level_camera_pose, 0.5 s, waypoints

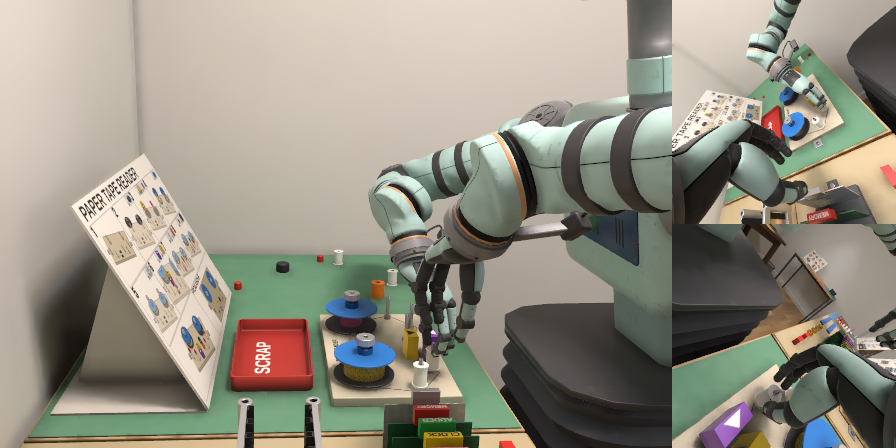R 148 382 847, 0 100 -4, 34 -3 -94, 24, tips 13 21 104, 20 58 105, 6 58 105. L 125 266 643, 0 100 0, 42 0 -91, 33, tips 13 -17 104, 18 -62 105, 3 -62 105. Base. Camera 438, 1 25 97, 100 -3 0
R537595462500600496534497406024t500500500i500500500m500500500 L531567411500600500542500409033t500500500i500500500m500500500 B500500500

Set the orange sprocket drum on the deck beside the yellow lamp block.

R539586485501600498534497406034t500495500i500504500m500504500
